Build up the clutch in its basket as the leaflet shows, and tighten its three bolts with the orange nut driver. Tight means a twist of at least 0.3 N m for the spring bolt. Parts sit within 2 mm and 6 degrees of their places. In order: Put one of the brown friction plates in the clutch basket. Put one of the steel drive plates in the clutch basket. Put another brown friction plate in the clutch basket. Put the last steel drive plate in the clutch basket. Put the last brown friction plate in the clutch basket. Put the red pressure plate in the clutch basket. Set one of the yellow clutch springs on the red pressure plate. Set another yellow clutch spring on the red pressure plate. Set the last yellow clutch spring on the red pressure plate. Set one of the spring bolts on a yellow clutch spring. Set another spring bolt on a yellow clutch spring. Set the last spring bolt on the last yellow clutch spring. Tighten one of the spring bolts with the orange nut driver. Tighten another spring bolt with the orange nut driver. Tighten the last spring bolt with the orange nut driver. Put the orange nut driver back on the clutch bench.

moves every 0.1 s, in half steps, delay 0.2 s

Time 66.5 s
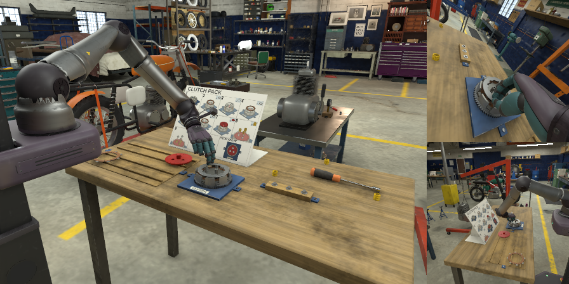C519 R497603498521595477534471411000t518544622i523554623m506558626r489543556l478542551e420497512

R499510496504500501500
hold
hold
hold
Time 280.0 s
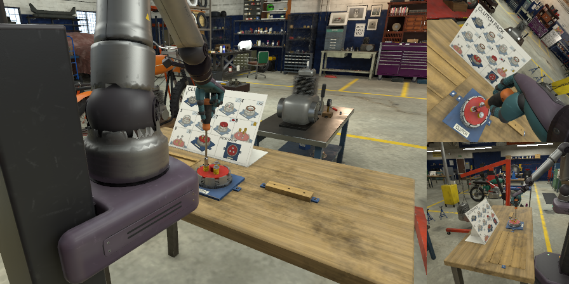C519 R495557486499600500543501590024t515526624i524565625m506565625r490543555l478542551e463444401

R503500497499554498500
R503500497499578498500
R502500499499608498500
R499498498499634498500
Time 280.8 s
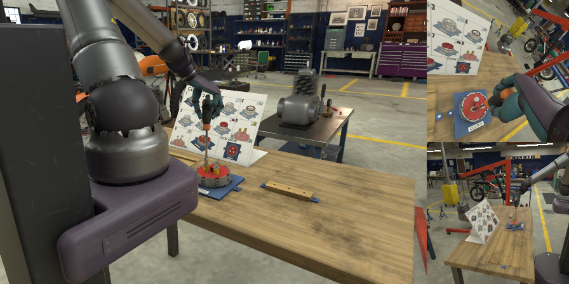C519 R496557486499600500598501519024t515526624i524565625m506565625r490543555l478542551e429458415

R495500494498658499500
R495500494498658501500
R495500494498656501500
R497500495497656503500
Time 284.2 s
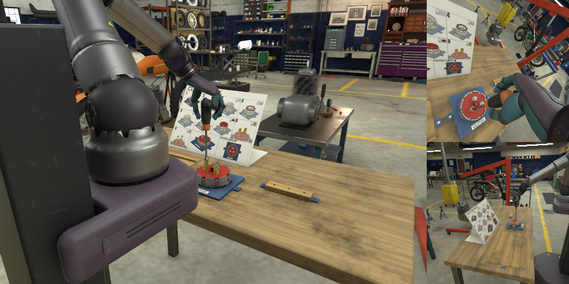C519 R496558486498600499598502521038t515520624i523573625m507574625r490541566l479539559e429458415

R496496499504426499500
R498494499504440499500e588472472
R499496498502446499500
R501496498502448499500
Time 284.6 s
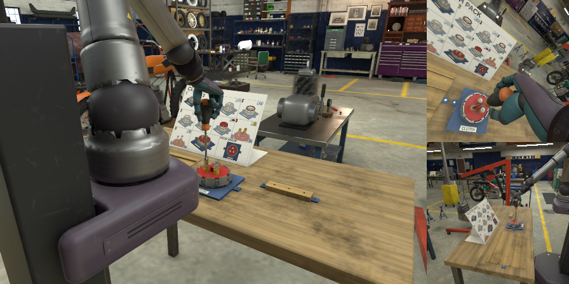C519 R495558486499600499567502574038t515520624i523573625m507574625r490541566l479539559e448447406

R501496496502450501500
R503496497502452501500e602490474
R501494496502454501500
R501496498502454501500
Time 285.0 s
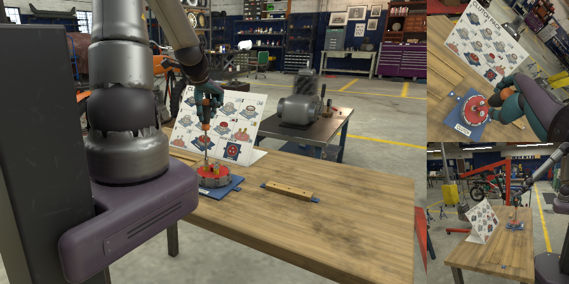C519 R495558486499600499543501590038t515520624i523573625m507574625r490541566l479539559e463444402

R501496498502454501500e594504478
R501496498502454501500
R501494498502452501500e583512481
R499496498502440501500
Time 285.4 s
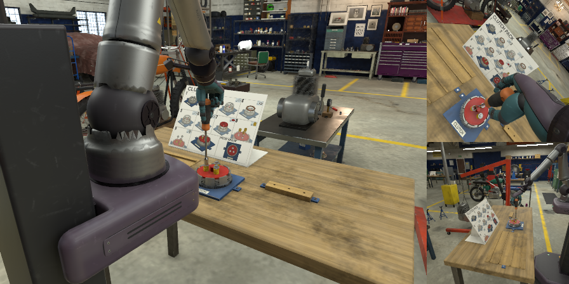C519 R495558486500600499519501598038t515520624i523573625m507574625r490541566l479539559e478443398

R499496498502422501500e611532483
R501496498502404501500
R501494498504382501500
R501494498504364501500
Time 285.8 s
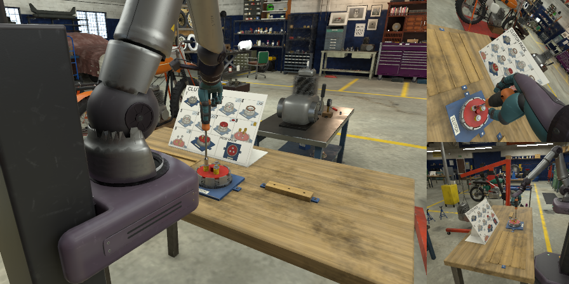C519 R495558486500600499488501599038t515520624i523573625m507574625r490541566l479539559e493446395

R501496496503352503500
R504498495501346502500
R504500495502344501500e566598588
R504502495500344500500
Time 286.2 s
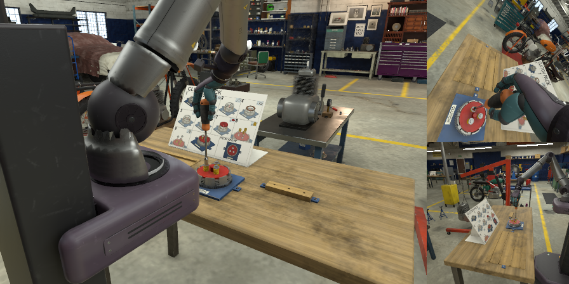C519 R494557486500600500427500569038t515520624i523573625m507574625r490541566l479539559e513457396

R502502494500344500500
R502502494498344499500
R502502494499344498500
R501502496499346498500t500503500i500497500m500497500
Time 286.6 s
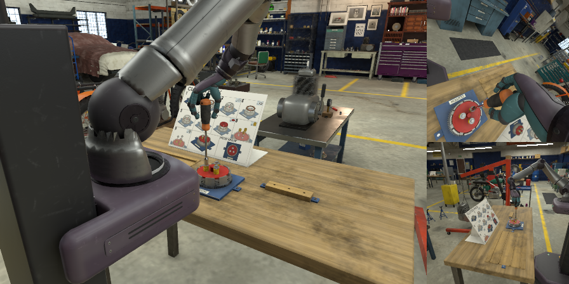C519 R495557486499600501400499491038t515520624i523573625m507574625r490541566l479539559e522472410

R501500496499382498500t500504500i500496500m500495500
R499498498497428497500t500504500i500496500
Rt500504500i500496500m500495500
Rt500503500i500496500m500495500
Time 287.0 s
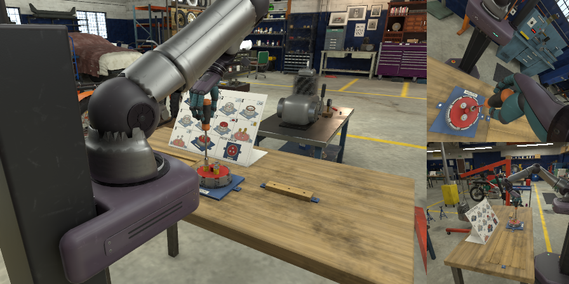C519 R495558485498600501438500421033t515523624i523570625m507571625r490541566l479539559e518481425

Rt500503500i500496500m500495500
Rt500499500i500501500m500495500
Rt500503500i500499500m500499500
Rt501510498i500496499m499497498r500500499l500500499
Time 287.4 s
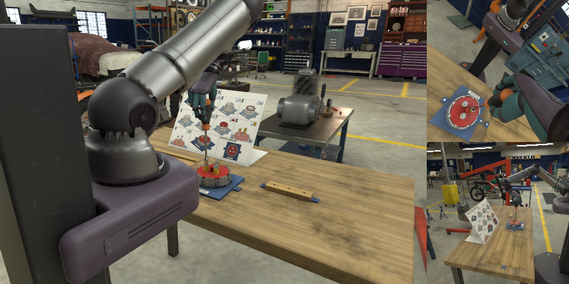C519 R495557485499600500450500414026t515525624i524566625m507565625r490541566l479539559e516482428

Rt501514497i499494499m499496498r500500497l500500497
R501500498500502500500t501512497
R499500496500538500500t501512497i499493498m500493498r500500497l501500497
R499500498500584500500r500500497
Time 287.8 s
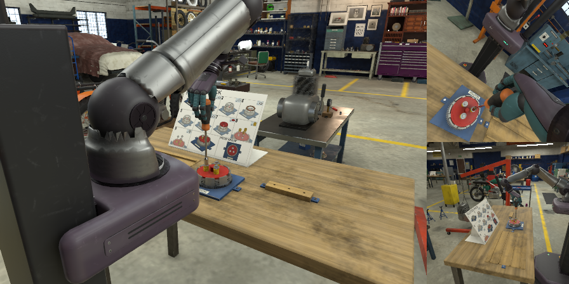C519 R495557485500600500450500413024t515527624i524566625m506565625r490541564l479539558e516482428

R501500496500624500500t501513497l501501498
R501500498500646500500t501515496i499493498m500493497r499500497l500500498
R501498498499654502500t501517495i499492498m500492497l500500498
R501498498499658502500r500501497l500500498
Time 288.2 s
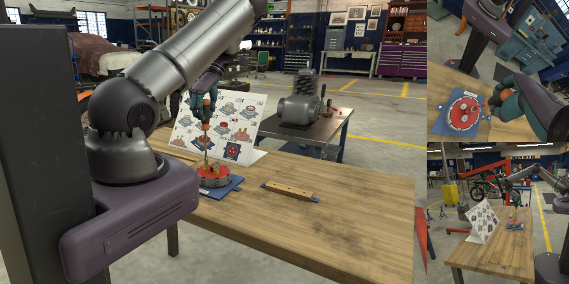C519 R494558486500600500424500435023t515527624i524565625m506564625r491541561l479540555e519479423

R501498498501658502500l500501498
R502500499501658502500r500501498
R502500499500658500500
R505500497500658500500
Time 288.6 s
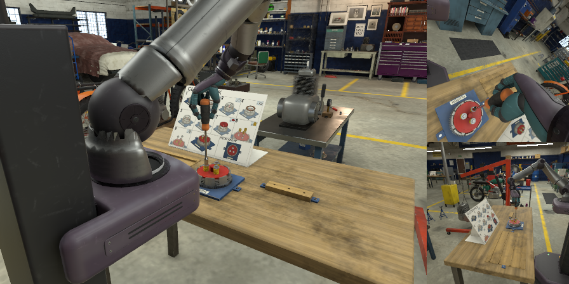C519 R494558486500600500401500513022t515527624i524565625m506564625r490541558l479540552e521468406

R505500497500648500500t502516496r499501499l500501499
R506500495502636501500
R504500495502620499500
R504500495502596499500
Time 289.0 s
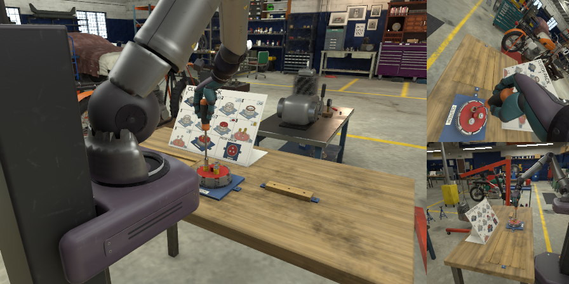C519 R494558486500600499444501583022t515527624i524565625m506564625r490542557l478541551e508453395

R503500497502574499500
R503500497502558499500e408480516
R501500496500550500500
R499500496500548500500
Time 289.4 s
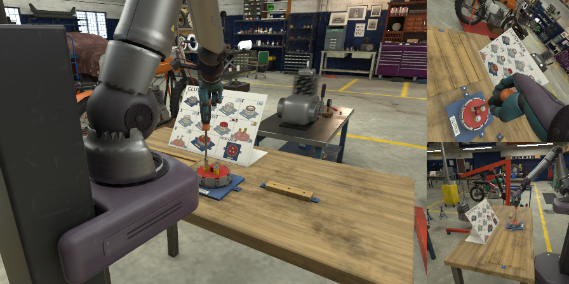C519 R495558486499600500499500600022t515527624i524565625m506564625r489542556l478542551e489445395

R499500498500546500500e403494524
R499500498500546500500
R501500496499548498500e396506526
R501500496499550498500
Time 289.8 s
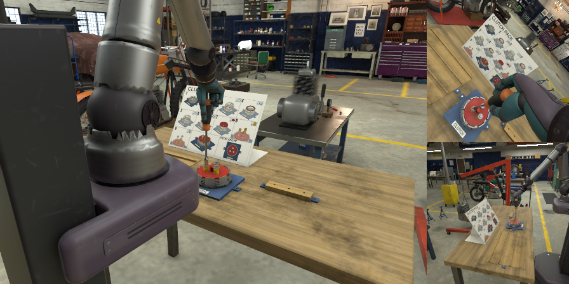C519 R495558486499600500526500597022t515527624i524565625m506564625r489542556l478542551e474443399

R501500496499550498500t503517495i498492498r500501500
R501500496501550498500e401520523
R501500496501550498500
R503500497499556498500
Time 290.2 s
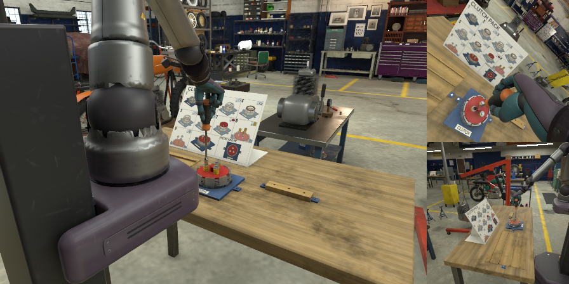C519 R495558486499600500550501586022t515527624i524565625m506564625r490542556l478542551e459444403

R503500497498582499500e379552537
R501500498498614499500
R499500498499638498500e361598569
R497498497499650498500
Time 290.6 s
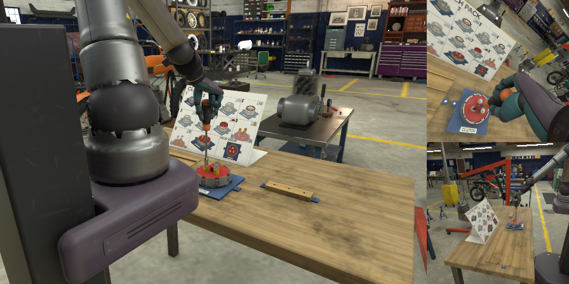C519 R495558486498600500575501566022t516527624i524565625m506564625r490543556l478542551e444449407

R497500495499656498500
R497500495498658499500
R495500494496658499500
R495500496496656501500
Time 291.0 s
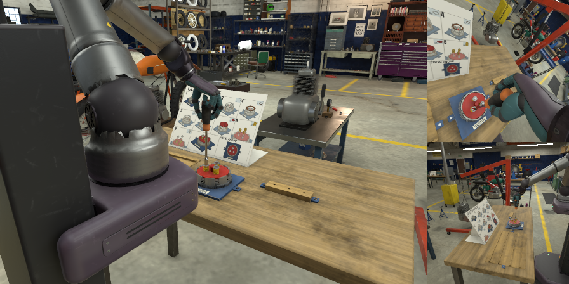C519 R496558486499600501600501494022t516527624i524565625m506564625r490543556l478542551e425464419

R495500496496656501500
R497500497497656503500
R497500495497656503500
R497500495497648503500
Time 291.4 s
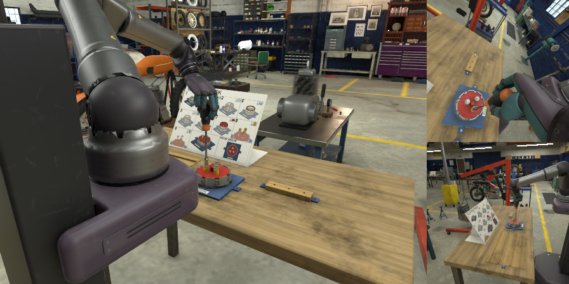C519 R495558486500600502561501421022t516527624i524565625m506564625r490543556l478542551e428479436

R497500495497610503500
Rt501516495
hold
hold
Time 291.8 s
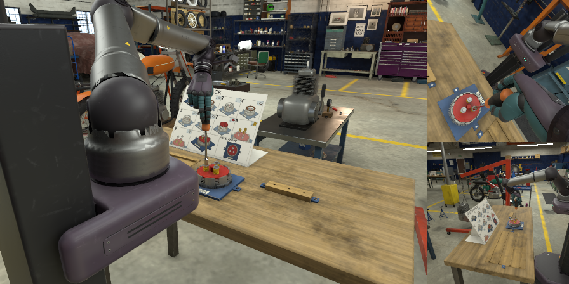C519 R495558485501600501486501401022t516527624i524565625m506564625r490543556l478542551e442486446

hold
hold
Rt501513497i499494498m500494498
Rt500504499i500498499m500498499
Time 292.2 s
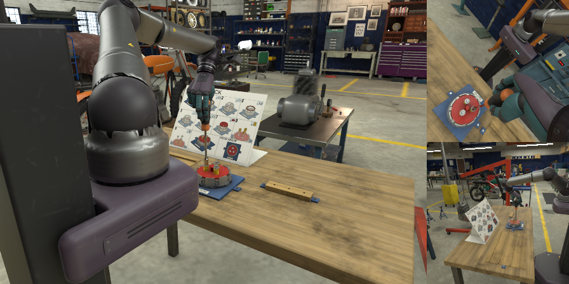C519 R495558485500600500475500403022t515527624i523565625m506564625r490543556l478542551e444487447

Rt500499500i500501500m500501500
Rt500497500i500503500m500503500
R501498498t500495500i500505500m500505500
Rt500494500i500507500m500509500r500498503l500498504
Rt500497500m500506500r500497504l500499503
Ri500502500r500498506l501498506
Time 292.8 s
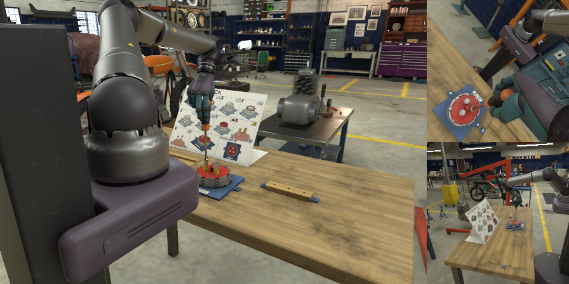C519 R495558485500600500475500403029t515524624i524568625m506567625r490543556l478542551e444487447

R501498496500494500500l501500503
R501500496500454500500l500500503
R501500496500408500500r500500502l500500502e441490474
R501498498500372500500r500500502
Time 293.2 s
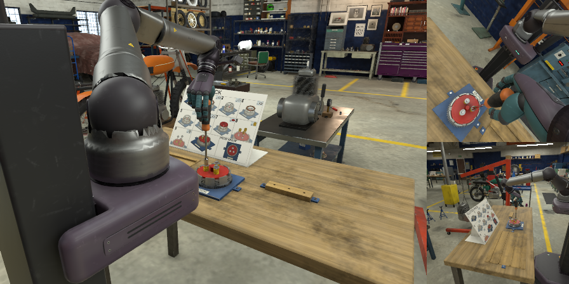C519 R495558486500600500475500403038t515520624i524573625m507573625r490540562l478540556e444487447

R501496498501354498500r500500502
R502496499499346498500r500500502l501500501
R502496499499342498500
R501496498499342498500
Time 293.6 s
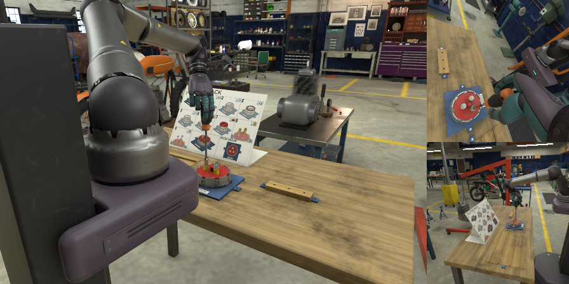C519 R495558486499600501532501405037t515520624i524573625m507573625r490540564l478540558e434483442

R501496498501340498500
R499498498501342498500
R499500498501342498500
R497500497501344498500
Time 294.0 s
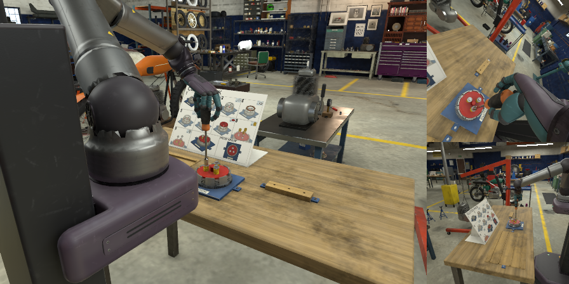C519 R496558486499600500592501462037t515520624i524573625m507573625r490540566l479540559e424470426

R497500497502350499500
R497498497502374499500
R496496499504404499500
R496494499504428499500e598462466
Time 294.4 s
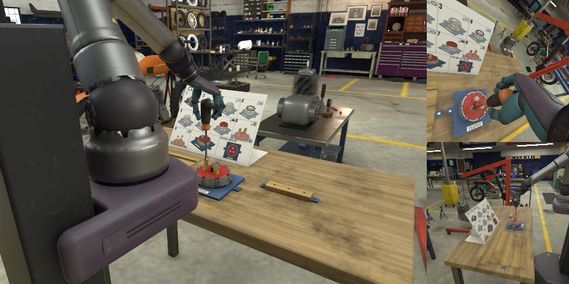C519 R496558486499600498590502544037t515520624i524573625m507573625r490540566l479540559e435454411

R498496499504440499500
R499496498502446501500
R501496496502448501500e601482476
R503496497502450501500
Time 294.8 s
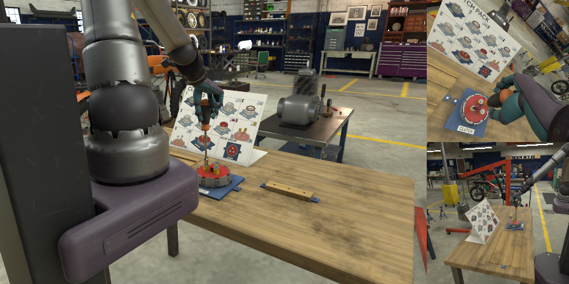C519 R495558486500600499559501580037t515520624i524573625m507573625r490540566l479540559e452446405

R501496498502452501500
R501496498502452501500e599498475
R501494498502452501500
R501494498502452501500
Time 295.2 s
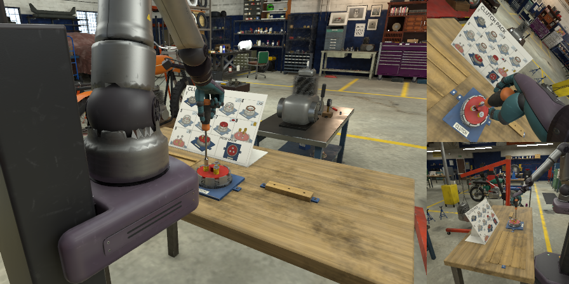C519 R495558486500600499535501594037t515520624i524573625m507573625r490540566l479540559e468443401

R501494498502452501500e588510478
R501496498502448501500
R499496498502430501500e603524483
R499498498502414501500
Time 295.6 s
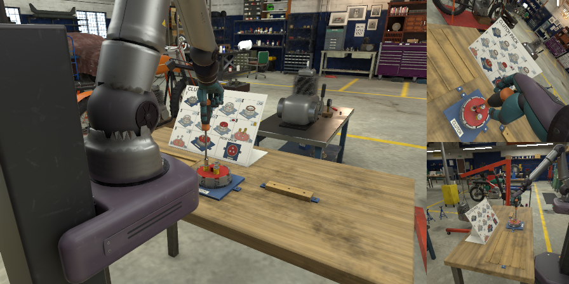C519 R495558486500600499510501600037t515520624i524573625m507573625r490540566l479540559e483444397

R501494498502394501500
R501494498501376502500
R501496496503360503500
R502498494503350503500
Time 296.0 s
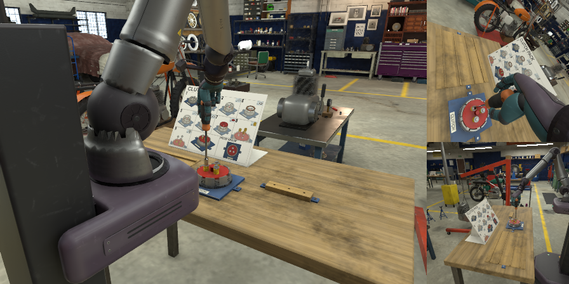C519 R495558486500600499468501595037t515520624i524573625m507573625r490540566l479540559e499449395

R504498495501346502500
R504500495500344500500
R504502495500342500500
R502502494498342499500
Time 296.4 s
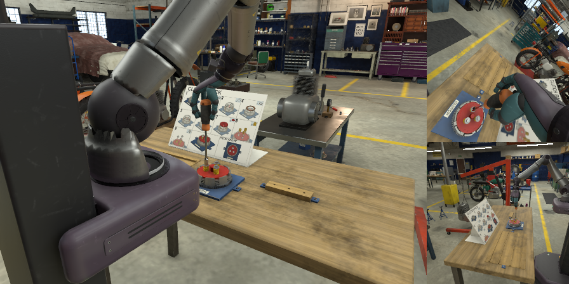C519 R494557486500600500410500544038t515520624i524573625m507573625r490540566l479540559e518462401

R502502494498342499500
R502502494498344499500
R501500496498362499500t500504500i500496500m500495500
R499500498497406497500
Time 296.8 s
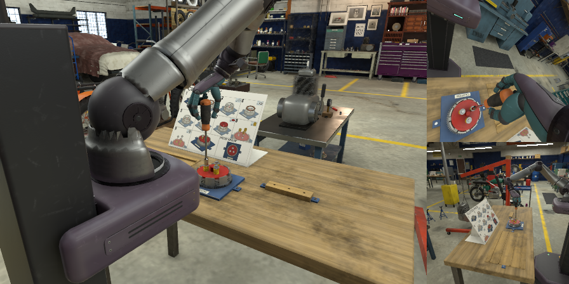C519 R495558486499600501408500460037t515520624i524573625m507573625r490540566l479540559e521476417

R499498498497450497500t500504500i500496500m500495500
Rt500503500i500496500m500495500
Rt500503500i500496500m500495500
Rt500503500i500496500m500495500
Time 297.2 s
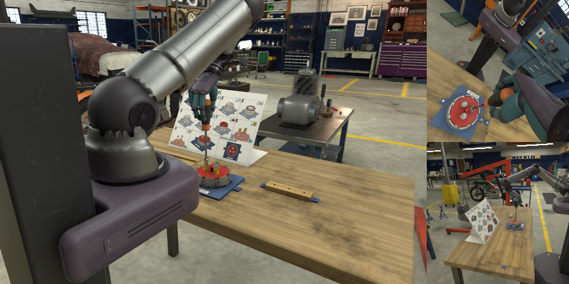C519 R495558486499600500447500415029t515524624i524569625m506568625r490540566l479540559e517481427

Rt500498500i500496500m500501500
Ri500495500m500501500
Rt500503500i499500500m500498499
Rt501512498i499498499m500494498r500500498l500500499
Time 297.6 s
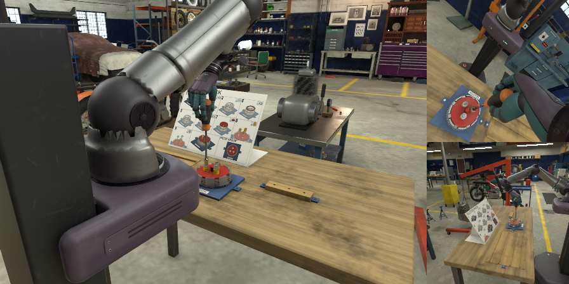C519 R495558486500600499449499414025t515525624i524565625m507565626r490540566l479540559e516482428

Rt501516497i499497499m499492498r500500497l500500497
Rt501513497i500495498
R501500498502516501500i500494498r500500497l501501498
R501500498502560501500t501513497m500492497r500500497l501501498
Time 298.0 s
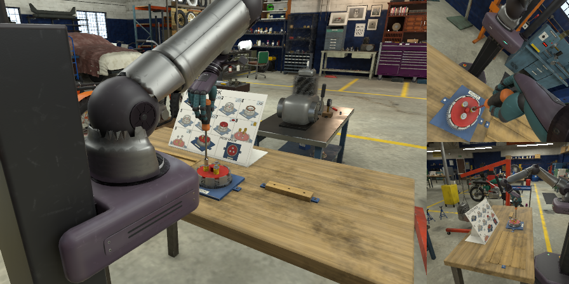C519 R495558486500600499449499414023t515526624i523564625m506565625r490540564l479540558e516482428

R501500496500606500500l501501498
R501500496500636500500t501514496r500500497l500500498
R501500498500650500500t501516496i499493499m500491497l500500498
R501498498500656500500t501517495i498493498r500501497l500500498e510424395
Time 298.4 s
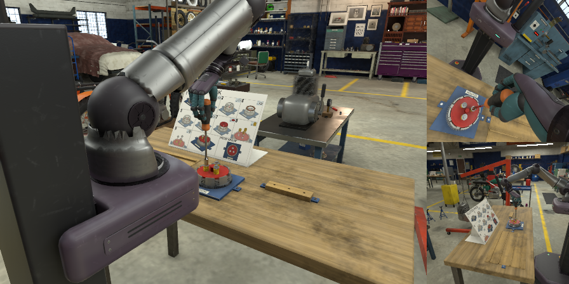C519 R495558486500600500430500429022t515526624i524563625m506564625r490540561l479541555e518480424

R501498498499658502500l500501498
R501500498499660502500r500501498l500501498
R502500499500660500500i499493498r500501499
R502500499500660500500
